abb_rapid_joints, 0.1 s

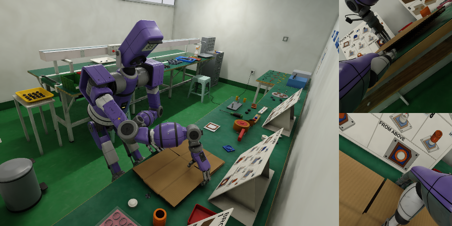R joints 92 10 -57 62 37 -83 45, 643 -39 837, -24 1 -97, 97 -7 -24, 90, tips 15 -6 124, 21 99 126, 4 99 125, -13 100 121. L joints 27 21 -70 126 -49 -81 66, 326 -18 755, 37 -2 -93, -93 5 -37, 30, tips 55 -103 75, 27 -143 96, 5 -153 102, -18 -143 100. Torso joints 389. Base. Camera 933 -704 1522, -53 71 -46, 77 63 8
T_ROB_R: MoveAbsJ [92.3,9.9,-57.2,62.3,36.8,-83.3,45.2], vmax, fine, tool0;
T_ROB_R: g_MoveTo 90.2;
T_ROB_R: Set_thumb [15.3,-5.8,124.2];
T_ROB_R: Set_index [21.2,99.4,125.6];
T_ROB_R: Set_middle [4.5,99.3,125.5];
T_ROB_R: Set_ring [-12.9,99.9,121.2];
T_ROB_L: MoveAbsJ [27.0,20.9,-70.2,125.7,-49.5,-81.1,66.2], vmax, fine, tool0;
T_ROB_L: g_MoveTo 29.6;
T_ROB_L: Set_thumb [55.3,-103.4,74.8];
T_ROB_L: Set_index [27.2,-143.3,96.3];
T_ROB_L: Set_middle [4.7,-152.7,102.1];
T_ROB_L: Set_ring [-17.5,-143.4,99.6];
Set_torso [389.4];
Set_base [0.0,0.0,0.0];

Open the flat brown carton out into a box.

T_ROB_R: g_MoveTo 89.9;
T_ROB_R: Set_thumb [15.2,-5.9,124.1];
T_ROB_R: Set_index [21.1,99.3,125.7];
T_ROB_R: Set_middle [4.5,99.2,125.5];
T_ROB_R: Set_ring [-13.0,100.0,121.1];
T_ROB_L: MoveAbsJ [27.8,20.5,-69.3,125.5,-48.1,-81.0,65.5], vmax, fine, tool0;
T_ROB_L: g_MoveTo 30.0;
T_ROB_L: Set_thumb [55.9,-103.9,74.5];
T_ROB_L: Set_index [27.5,-143.4,97.1];
T_ROB_L: Set_middle [4.5,-153.2,101.6];
T_ROB_L: Set_ring [-17.6,-145.2,95.8];
Set_base [0.0,0.1,0.0];
